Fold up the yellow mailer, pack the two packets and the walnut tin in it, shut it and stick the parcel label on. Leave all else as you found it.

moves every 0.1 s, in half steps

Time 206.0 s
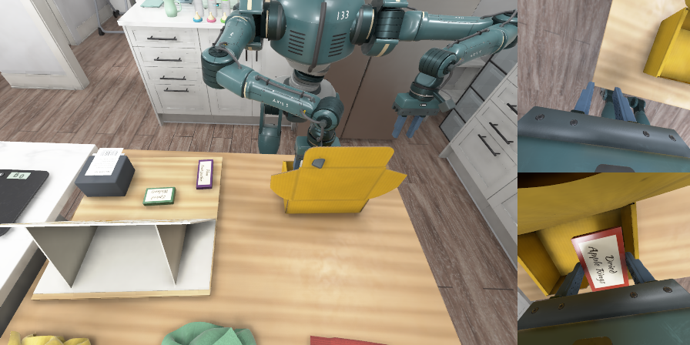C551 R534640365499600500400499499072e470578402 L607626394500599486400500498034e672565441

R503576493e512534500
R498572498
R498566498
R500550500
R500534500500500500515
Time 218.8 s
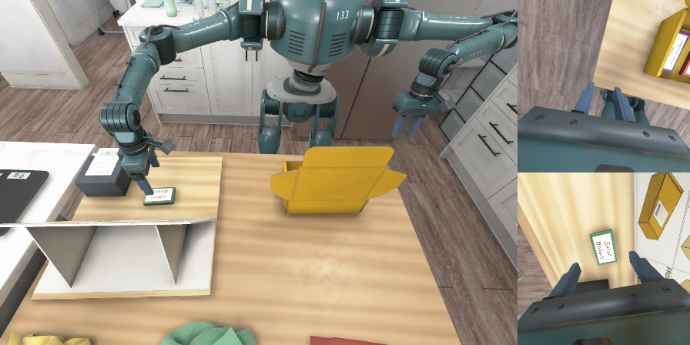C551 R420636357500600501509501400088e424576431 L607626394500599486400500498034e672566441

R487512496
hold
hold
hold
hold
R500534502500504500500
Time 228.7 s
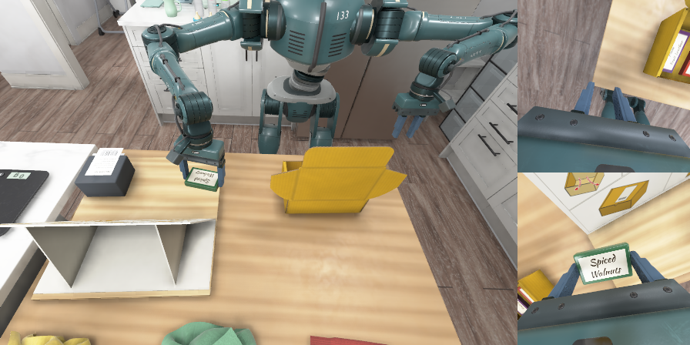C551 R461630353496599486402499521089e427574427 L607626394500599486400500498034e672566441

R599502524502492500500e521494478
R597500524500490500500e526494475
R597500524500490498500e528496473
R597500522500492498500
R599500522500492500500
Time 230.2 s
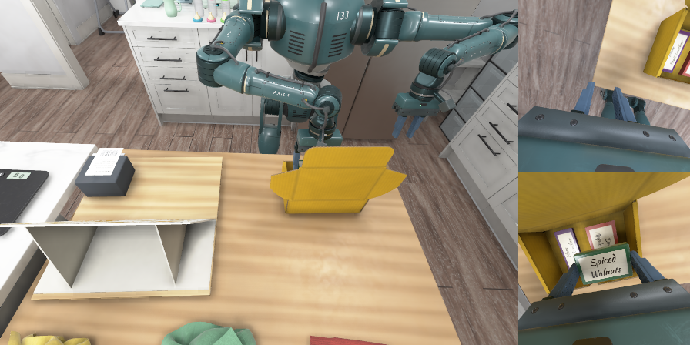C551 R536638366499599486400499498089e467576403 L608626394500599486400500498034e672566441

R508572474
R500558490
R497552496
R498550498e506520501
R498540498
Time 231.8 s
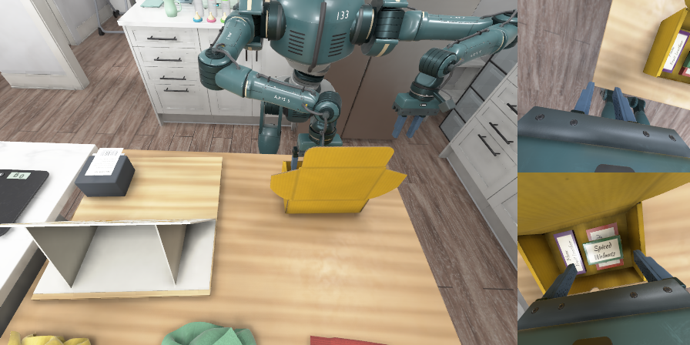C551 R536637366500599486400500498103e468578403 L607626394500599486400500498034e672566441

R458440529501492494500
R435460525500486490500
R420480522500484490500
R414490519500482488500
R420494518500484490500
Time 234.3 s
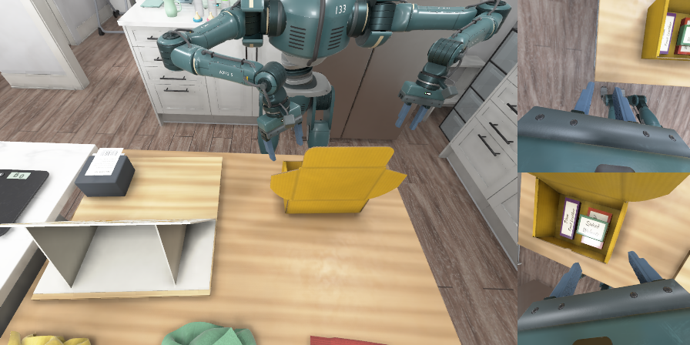C551 R515624374529594484419516444081e438576423 L611623400486597478403491522034e673566464

R464476445483450483460 L478484419480558515500
R462476444481448483460 L478484419480556515500
R462476444481448481467 L478482419480556515500e483496460
R460478444481450481500 L478482419480558515500e481494457
R462478444481450483500 L478484420480558514500
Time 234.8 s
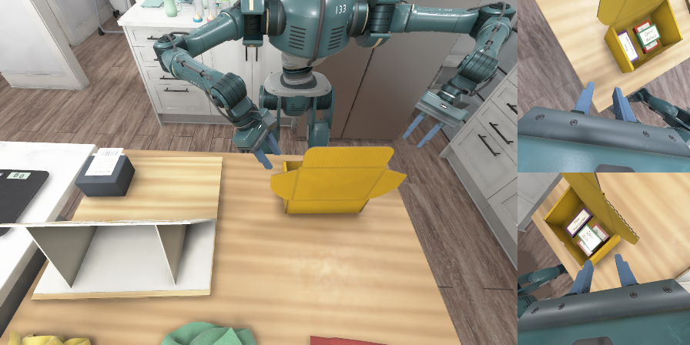C551 R505617359552585487456513411036e434580427 L605618378459588476430487570034e670565455

R464476443481448483500 L478484419480558514500
R467478447481448483500 L478484419480556515500
R472484452483450483500 L478484420480556515500
R489502459486462486500 L479484426480558515500
R505516467488474492500 L478490433480556514500
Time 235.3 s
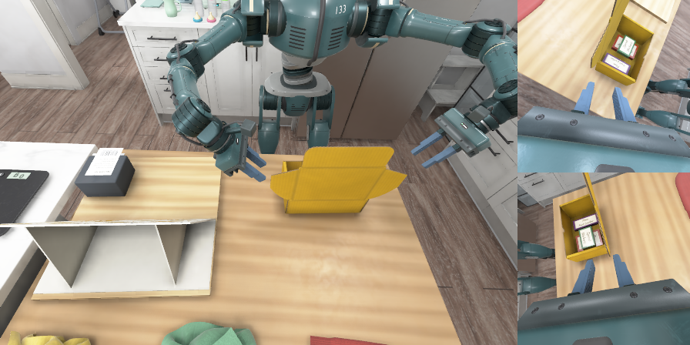C551 R498614346566575500498502400034e444583420 L599614357437577490478495597034e658570436

R507516481493488497500 L468508445486540511500
R503506493498496498500 L462522456491522506500
R500500500500500500500 L474518476494510503500
L490506491498502500500
hold
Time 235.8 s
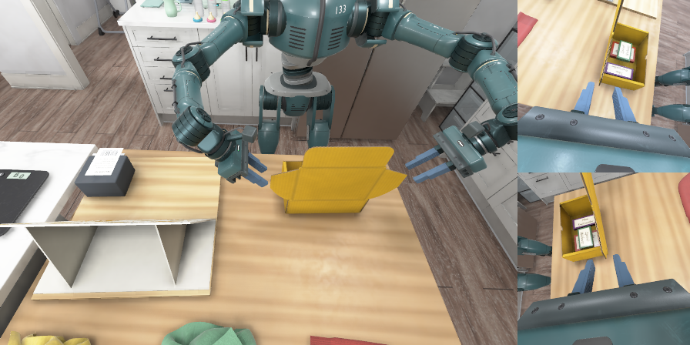C551 R499615345567574501502500400034e448583417 L592617349433574496494500600034e645575425

hold
hold
hold
R516520499498500500496 L485520492498508500496e479502483
R532538499498502500490 L467538485498516500490
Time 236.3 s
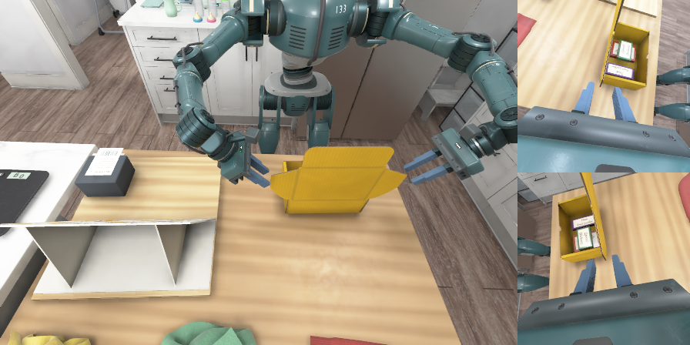C551 R502618345567574501502499400026e448584417 L590619348433574498498501600029e644574424

R534542498 L462542488
R528532499 L471532497500504500500
R518516501 L484516503
R506506501e500498500
Re496492501
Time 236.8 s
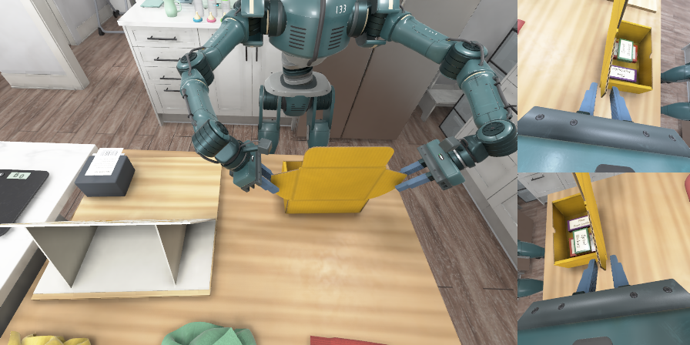C551 R507624344567574500501499400024e450587417 L585625347433574500501501600024e638578420

R498500500500500500476 L502500498500500498476
hold
L500500500500500500500
hold
hold
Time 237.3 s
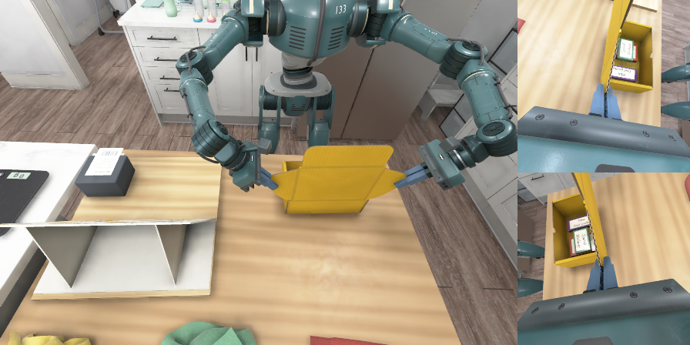C551 R506624344567574500501499400002e450586417 L585625347433575500501501600002e638578420

hold
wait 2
R501500508500522500504 L499502508498478500504
R501500518500544500500 L497502519498454500500
R505502528498554500500 L494502527498442500500e584476563
R509502529498560498500 L492502528498438500500e564466556
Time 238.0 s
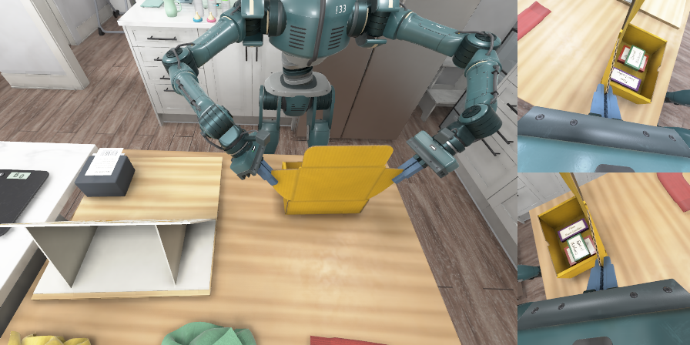C551 R507624348563574477469497405002e438588425 L584625351437574477468502595002e651575429

R511502527498556498500 L490502526496442503500e546462545
R512502522498548498500 L488502522496452503500e523454527
R511502518500544498500 L489502518498456502500e507440515
R511502516500540498500 L489502516498460502500e499450508
R513502514498536498500e497514507 L489504516498462502500e496474503
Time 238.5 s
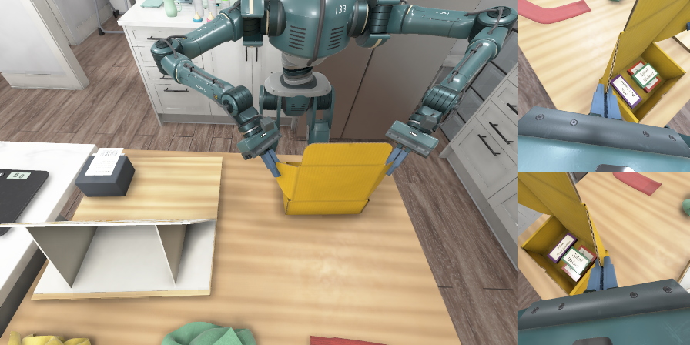C551 R510624354549572450432496427002e429585433 L581626357452572449430504572002e657562436

R513502514498534498500e503530504 L486504514496464503500e500502500
R513502514497536496500e510536500 L486506514496464503500e504530499
R516504513495546497500 L482506515494454503500e498548488
R523504514493554495500 L478508516493444505500
R525506514491560493500 L476508512491438508500
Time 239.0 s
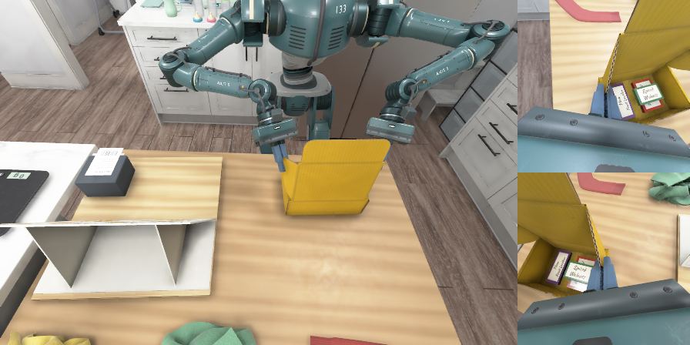C551 R514626358525567430408496462002e432593431 L577627361477567429406505535002e656569434

R527506514488562492500 L473508511489436510500
R526504510488562490500 L471508509488436512500
R526506510484558489500 L473510509484438513500e417538443
R518514513474542488500 L482518511473458509500e433540461
R507524519462520492500 L493526517462478504500e461548482
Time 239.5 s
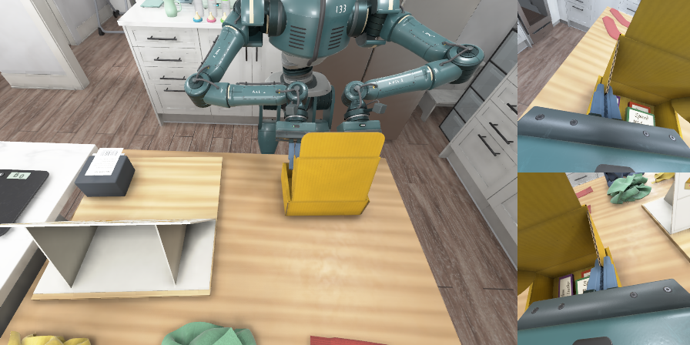C551 R520628361495555416400503508002e450606423 L570629364509554416401497488002e638580420

R501528520455502497500 L501532520455494499500e479552495
R497528519454496502500 L505534519455504495500
R495530517456490505500 L507534517456510493500
R492528513461488507500e482518525 L509532515460510491516
R495518509474490504500 L508522509474506492500
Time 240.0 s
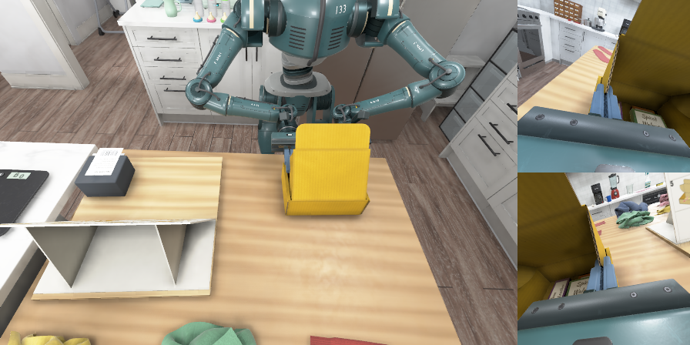C551 R519636366499516401400503502002e447615431 L571637369505516401400496494003e634593421

R498506502490496502500 L505510503
hold
R500500500 L501500504
L498496539
L501492577e520538523
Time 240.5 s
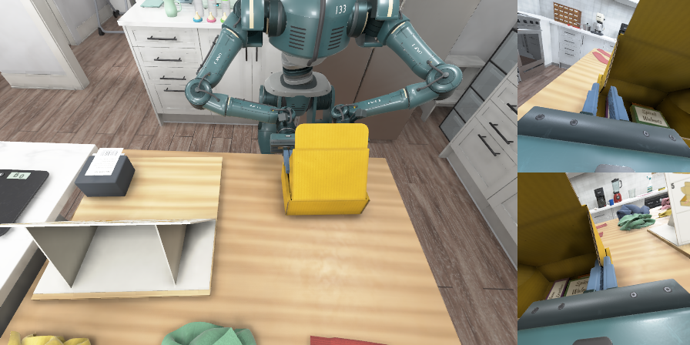C551 R519637366500513401400502500002e446615431 L571637375505512401400497495018e634595421

L528492568e548540543
L560494532504502497540e569502547
L564490497524508488540e579442537
L551482479551516477537e577400534
L536470474560522472500e567384535
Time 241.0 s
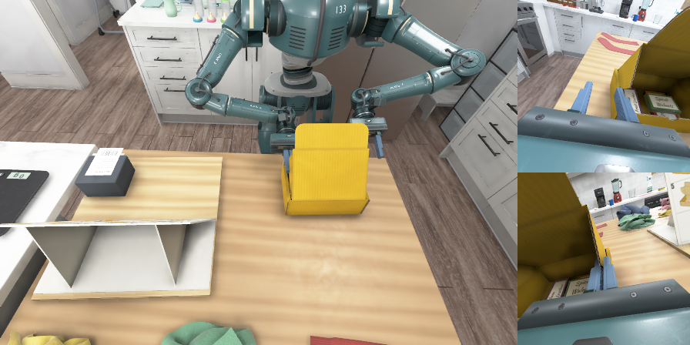C551 R519637366500513401400502500002e446615431 L584634379500536407401510504045e652588432

L525458478558528470500
L514446477552532469500
L507438479547538468500
L503434479543540468500
L501432482541540469500
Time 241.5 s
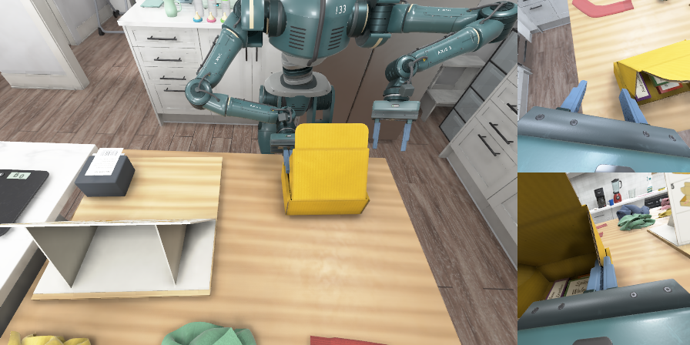C551 R519637366500513401400502500002e446615431 L587618372490574433415528544059e659560440

L499432482541540469500
L495432481545544466500
L483434483547548466500
L454448492540552471500
L427466502533554478500
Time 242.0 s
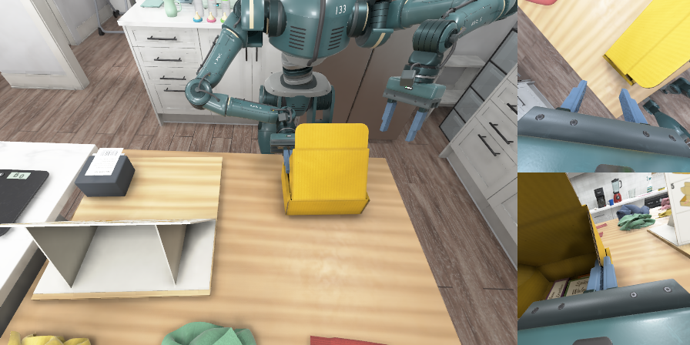C551 R519637366500513401400502500002e446615431 L580601368494595470452524584059e646544433

L412482507527552481500e410482446
L406490508523550482500e402488450
L406492508522550484500e397498453
L412494509522546486500e400504462
L444498505513528492500
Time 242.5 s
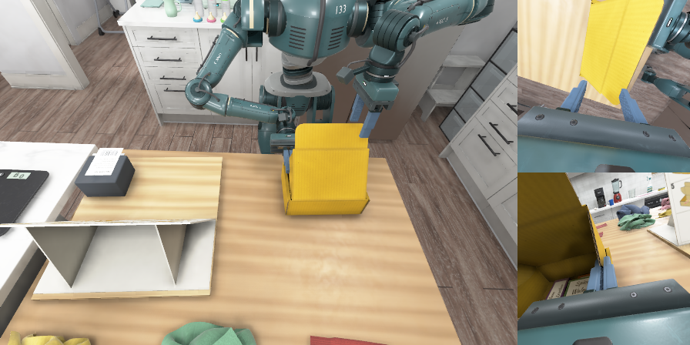C551 R519637366500513401400502500002e446615431 L556598370500600493496507600059e619542420

hold
L502500500
hold
R500500500500500500490 L500504498500500500500
L504528489
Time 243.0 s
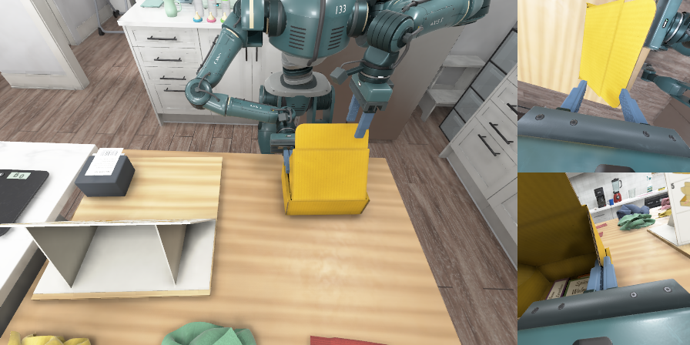C551 R519637366500513401400502500002e446615431 L555599370500600493498507600059e616543419

L507552481500502500500
L505560491
R500500500498500498500 L501556508
L499548520e510512498
L502548522500500500491e510510498
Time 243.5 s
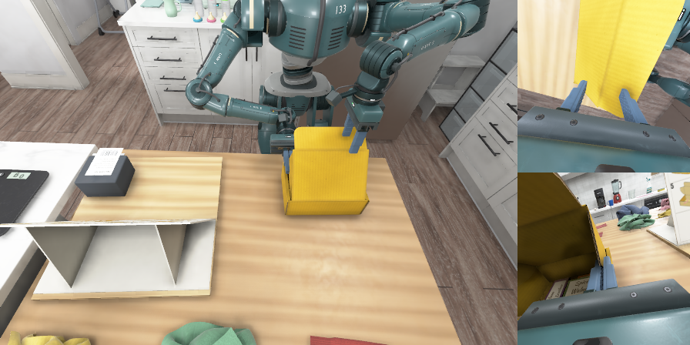C551 R519637366500512401400502500002e447615431 L556612371500600494499506600059e618549417

L501548516506500499500e503516495
L500546510512500500500
L500538498502498500500
L500532490488500498495
L502526486478500500500
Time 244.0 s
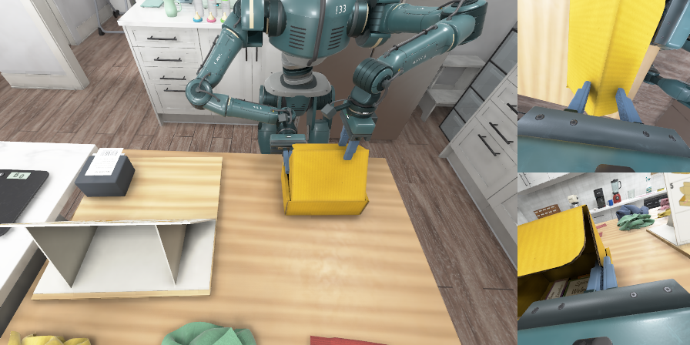C551 R519637366500513401400502501002e447615431 L556621371500600492499508600046e618552415

L503526481474500500488
L503522479469500499500
L501522482465500498492
L502518488474498500500e503488506
R502496502500498498516 L503514493488498500500
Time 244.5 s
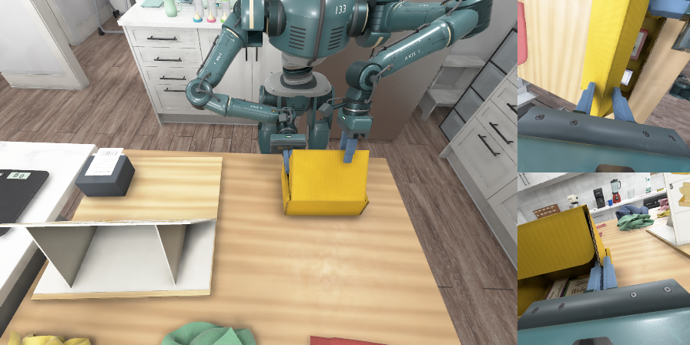C551 R519637366499513401400501501002e447615431 L556623368500594467498533594031e621549417

hold
L502508498500500500500
hold
R499504506
R497498543
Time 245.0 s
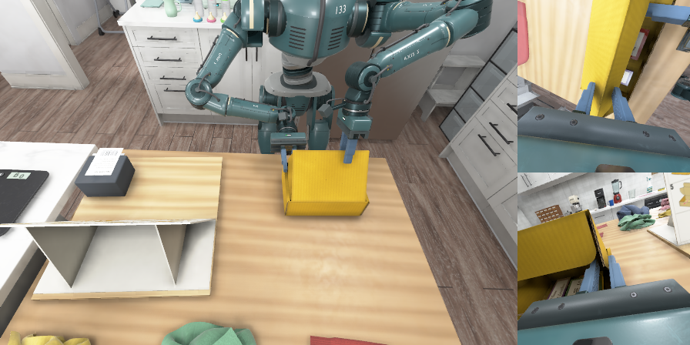C551 R519636368500512401400502500018e446615431 L556624368500594466499534594031e621549417

R493492578e485510521
R464492563e464494526
R434492527500500500518e439474535 L502508498498500498500
R414478508e422454542 L501516504486500498500
R409462503500500502500e419440548 L502524512473498498500
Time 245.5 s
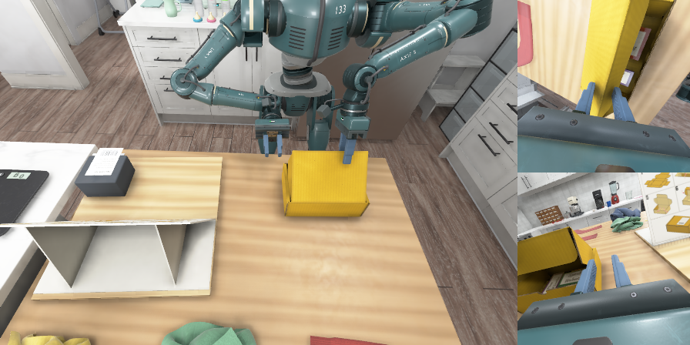C551 R504632380501513401400502500033e434611440 L556626368501591459499541591032e621549417

R410466485500500510500e427434547 L501528516469498499500
R410478460497500519500e440436543 L501530516467500499500
R415494441497498529500 L500530514467500499500
R422504436498498535500 L500530512467500499500
R419508443498498537500 L500530510467500499500
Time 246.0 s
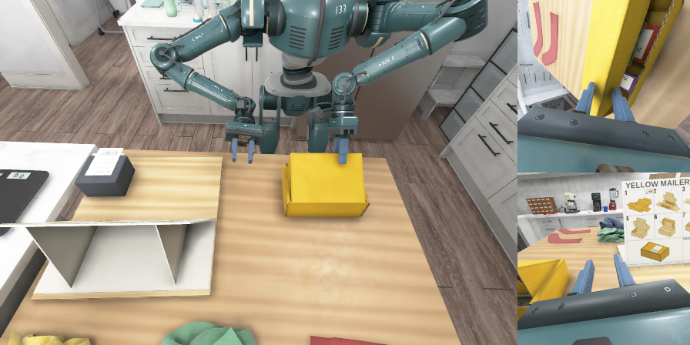C551 R483628369499511401402482499036e419596450 L556633372502577436499564577032e618550416

R413506454498496537500 L500528510478500500514
R413504478496494535500 L501524518520500501500e524536496
R417500500496492535500 L502516524565498501521e555548503
R416496516494490536500 L503510528573500502500e543548503
R412492529493488534500 L501514530555502503520
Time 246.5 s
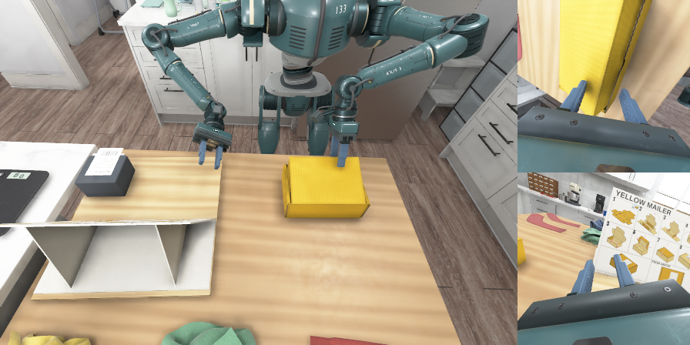C551 R460628365502507400414450495036e412587464 L556638377501590457498543590060e624560415

R407494540493488532500 L497522533531502501500
R406492542493490532500 L497526531512500500500
R408492542493490532500 L498530527
R408490542493490532500 L501528516496500501500
R408492542493488532500 L500526510494500501500
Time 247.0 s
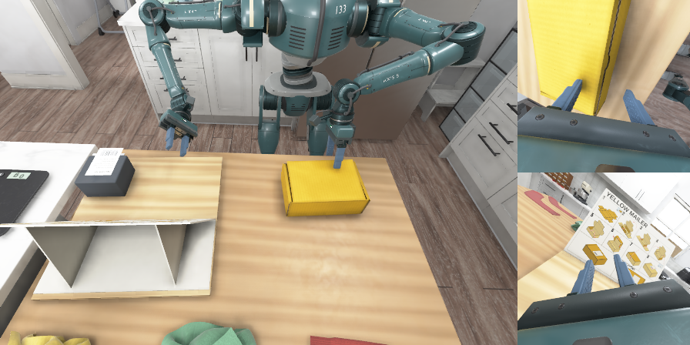C551 R432626377511503401436424490036e408575483 L556645384500595467498533595075e625564415

R410496542493488532500 L499520506496500501500
R410500544497490533500e501476544 L502498502498500500500
R410502544506494534500 L504468501
R410502544512498533500 L506446499
R410508546514500532500 L506442499
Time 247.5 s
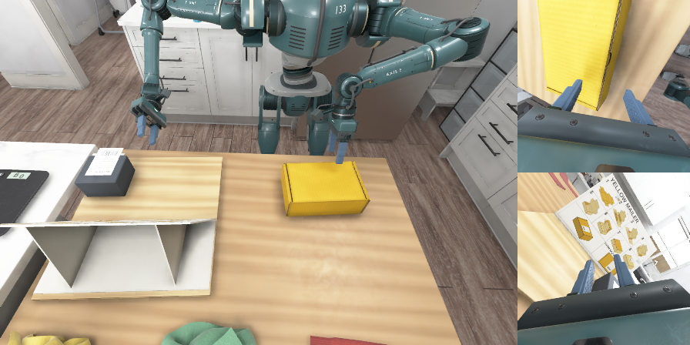C551 R407626390516512402463409483036e409568494 L557639385500594466498534594075e626562416

R410510546514502532500 L504456499e503472508
R408512546516502534500
R410512544517502538500
R411516539519502541500
R420524520516502534500
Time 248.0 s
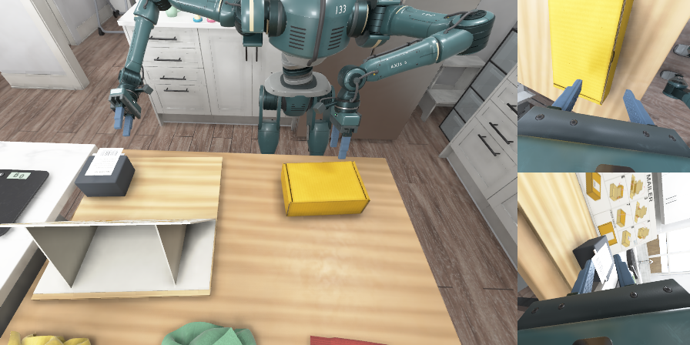C551 R383630401506531405495405469036e410561498 L557635385500594466498534594075e627559417

R434536493510502521500
R460534480504500510500
hold
R498502498
hold
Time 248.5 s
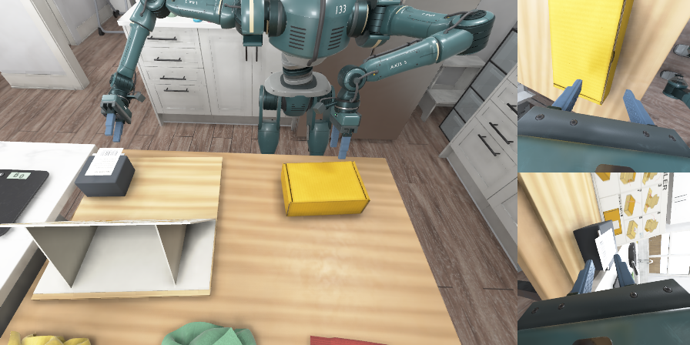C551 R375635399504534406501406466036e409565492 L557635385500594466498534594075e627559417

L500500500500500500460
R500506488 L504498489501482504500
R497510470500502500497 L513496471504454513500
R497516460 L520494460509436519500
R501516457 L523494458509432519500
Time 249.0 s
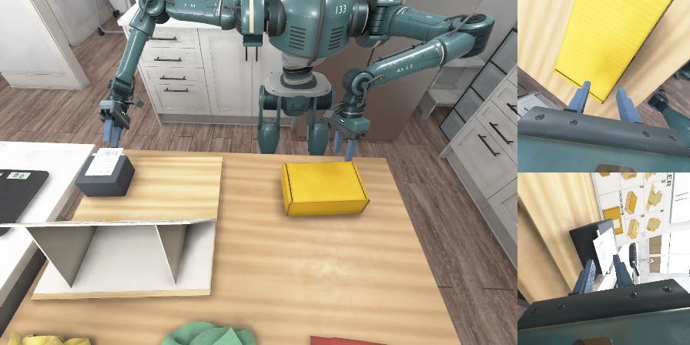C551 R375637394503534406501406466033e408569489 L560634380502595470469529590047e628561417

R503512467500500500489 L524494460509432519500e506508501
R501508480500500500467 L524496460510432521500e502506500
R500502488 L521494458508430521500
L522494460507432519500
R500500500 L522494460509432519500
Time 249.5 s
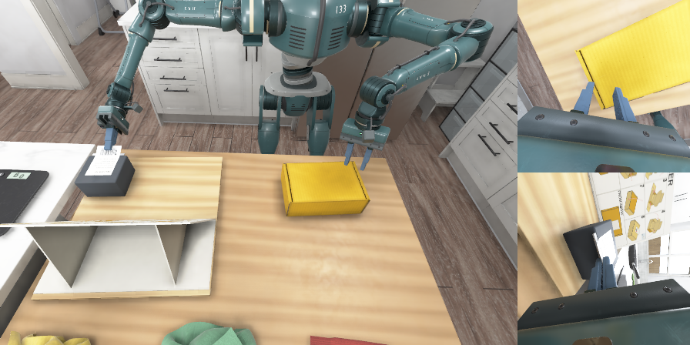C551 R375638388503533406501406467000e408572486 L567632368500598480412510547035e629564417

L521494458510432521500
L521494458507432519500e500504500
L521494458507432519500
L513494469507450515500
L506498487503478506500
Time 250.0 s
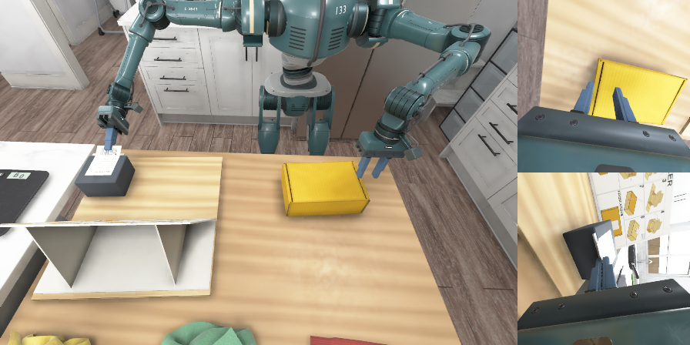C551 R375638388503532405501405468000e408572486 L571631358494599486400493496035e629566416

hold
hold
hold
R500498502
R500488502
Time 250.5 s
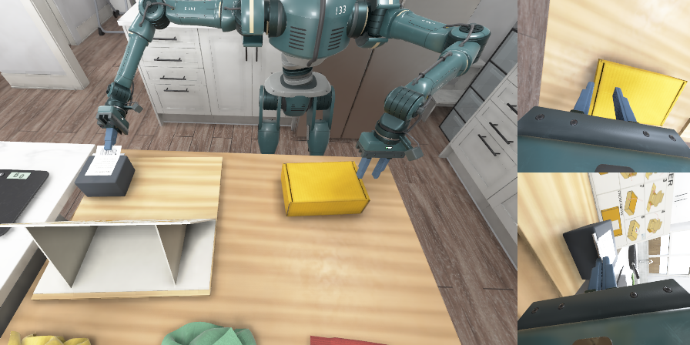C551 R375637388503533406501406467000e408572486 L571631358494599486400493494035e629566416

R500474502
R498464502502500500500
R498456502
R500452500
R500446500
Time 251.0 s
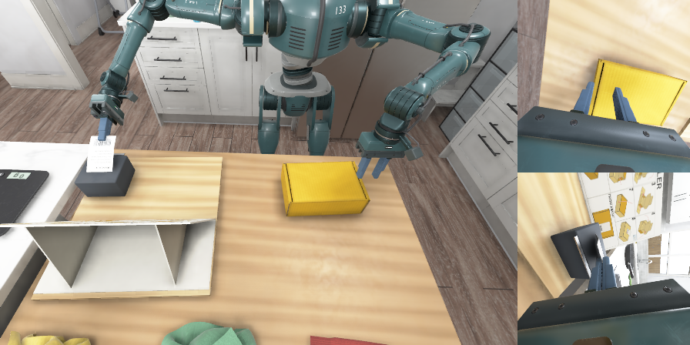C551 R375628388503534406501406466000e408566490 L571631358494599486400493494035e629566416

R500446500
R500464500
hold
hold
hold
